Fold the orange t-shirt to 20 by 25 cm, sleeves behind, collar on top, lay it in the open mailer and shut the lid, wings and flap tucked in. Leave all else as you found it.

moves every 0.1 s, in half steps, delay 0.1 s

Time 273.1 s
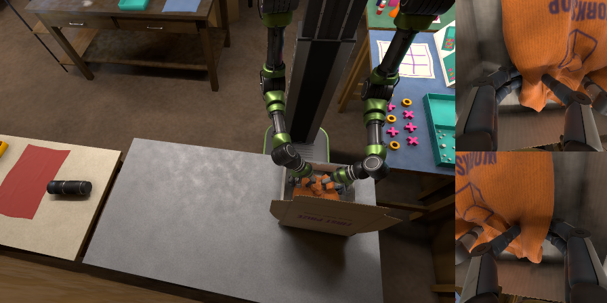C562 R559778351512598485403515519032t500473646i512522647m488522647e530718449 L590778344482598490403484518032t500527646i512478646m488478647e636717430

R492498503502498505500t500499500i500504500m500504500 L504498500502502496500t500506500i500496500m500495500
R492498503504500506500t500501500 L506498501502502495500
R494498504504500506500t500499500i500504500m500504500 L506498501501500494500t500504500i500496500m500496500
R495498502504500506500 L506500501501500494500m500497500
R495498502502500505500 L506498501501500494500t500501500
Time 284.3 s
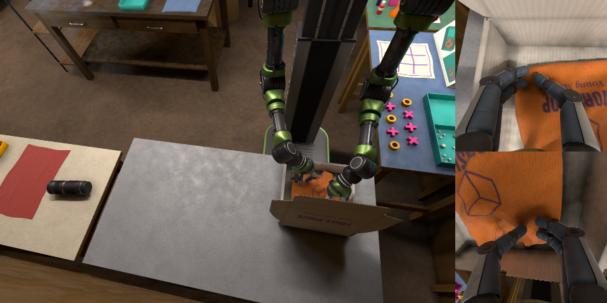C562 R561776355516598491403517518013t500484645i512515647m488515647e530718450 L590776317500579439403514518008t500513645i512488646m488488646e634717429

R500508500501500498500 L500508496
Ri500501500 L500502491
R499502497 L498500486
R498500495i500502501 L498500481
R498500495 L497498477t500501500m500500501
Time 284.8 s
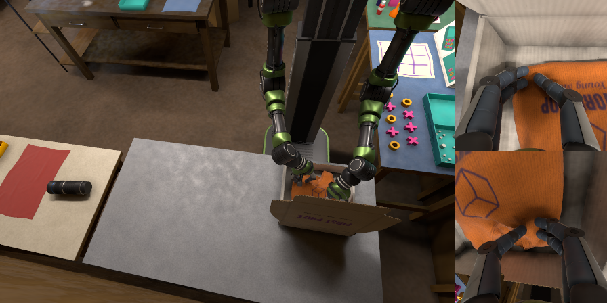C562 R561777355516598492403518518013t500484645i512514646m488515647e530718449 L589778316500579439403514518008t500513645i512488646m488488646e634717428

R498500495i500503501 L498498475
R498500495 L498498475
R498500495i500503501 L497500477
R498500495 L498500479t500501501
Ri500503501 L498500486
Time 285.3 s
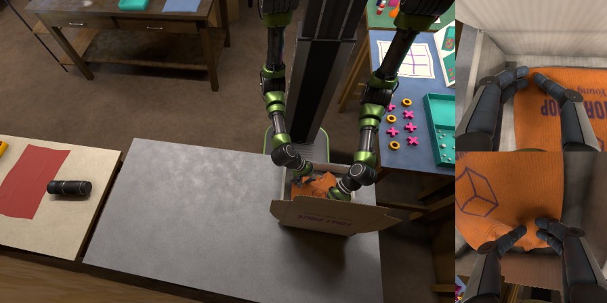C562 R560777354516598492403518518013t500484645i512514646m488515647e530718448 L589777311500579439403514518008t500513645i512488646m488488647e632716423

R499500497 L499498488
R498492499 L499490493m500499500
R500482500i500503501 L501480498
R500466500 L500464500
R499452502499500502500i500503501 L501450503
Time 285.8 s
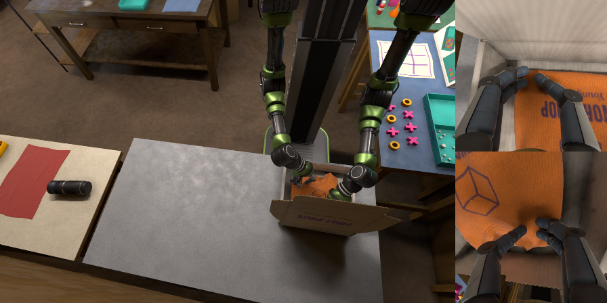C562 R560776353516598492403518518014t500484645i512516647m488515647e530718447 L588776309500579439403514518009t500514646i512488646m488488647e632715421

R499438502495502502500i500501500 L502436505501500503500t500499499
R497428501491502505500i500499500 L502426510
R495424498487502505500i500498499 L505422513502500505500
R489422491483502508500t500498501i500499500m500501500 L507422519504502506500t500502500i500498500m500498500
R479428484479498508500t500498500 L515428524506504505500
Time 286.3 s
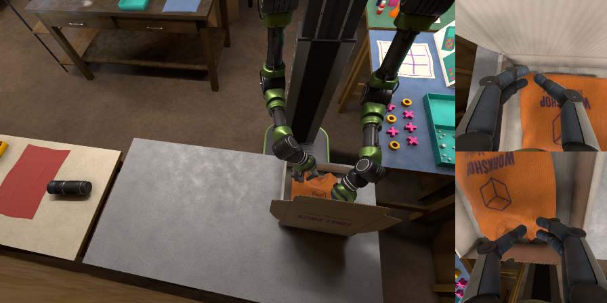C562 R559763352514598486403516518014t500484645i512516647m488515647e530718449 L589762310498580440402512519008t500513645i512488646m488488647e632716423

R469434477475496511500t500498500i500501500m500502500 L524434530506506505500t500503500i500497500m500497500
R461438474475496513500 L531438534505506504500
R460440473475496513500t500498500i500502500m500502500 L533438535505506504500t500503500i500497500m500497500
R458440472475494513500 L532440536505506504500
R458440472473494512500t500498500i500502500m500502500 L534440537507506503500t500503500i500497500m500497500
